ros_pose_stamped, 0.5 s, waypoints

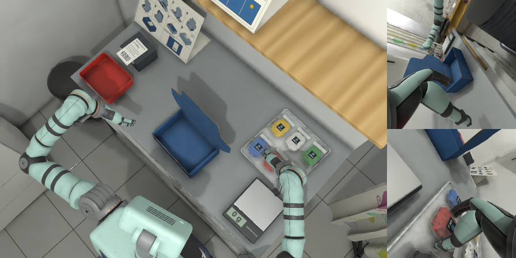R 638 -87 18, 26 -2 -96, 16 99 2, 61, tips 13 3 105, 18 76 106, 3 76 105. L 340 432 162, 35 9 -93, -31 95 -2, 76, tips 12 5 105, 18 -84 106, 3 -84 105. Base. Camera 195 -138 1511, 21 24 -95, 69 -73 -3
right_pose: {position: {x: 0.6383, y: -0.0875, z: 0.0182}, orientation: {x: 0.080, y: 0.988, z: 0.002, w: 0.133}}
right_gripper: {position: 0.0609}
right_thumb: {thumb_x: 0.0128, thumb_y: 0.0026, thumb_z: 0.1049}
right_index: {index_x: 0.0178, index_y: 0.0762, index_z: 0.1057}
right_middle: {middle_x: 0.0033, middle_y: 0.0760, middle_z: 0.1053}
left_pose: {position: {x: 0.3400, y: 0.4316, z: 0.1615}, orientation: {x: -0.155, y: 0.971, z: 0.018, w: 0.181}}
left_gripper: {position: 0.0762}
left_thumb: {thumb_x: 0.0123, thumb_y: 0.0049, thumb_z: 0.1046}
left_index: {index_x: 0.0177, index_y: -0.0840, index_z: 0.1056}
left_middle: {middle_x: 0.0032, middle_y: -0.0839, middle_z: 0.1051}
base: {forward: 0.0000, left: 0.0000, turn_left: 0.000}

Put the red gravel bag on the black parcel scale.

right_pose: {position: {x: 0.6376, y: -0.0877, z: 0.0513}, orientation: {x: 0.080, y: 0.988, z: 0.001, w: 0.133}}
right_gripper: {position: 0.0452}
right_thumb: {thumb_x: 0.0136, thumb_y: 0.0219, thumb_z: 0.1037}
right_index: {index_x: 0.0177, index_y: 0.0645, index_z: 0.1055}
right_middle: {middle_x: 0.0032, middle_y: 0.0690, middle_z: 0.1043}
left_pose: {position: {x: 0.3400, y: 0.4315, z: 0.1616}, orientation: {x: -0.155, y: 0.971, z: 0.018, w: 0.181}}
left_gripper: {position: 0.0756}
left_thumb: {thumb_x: 0.0124, thumb_y: 0.0049, thumb_z: 0.1046}
left_middle: {middle_x: 0.0033, middle_y: -0.0835, middle_z: 0.1047}
base: {forward: 0.0000, left: -0.0001, turn_left: 0.000}
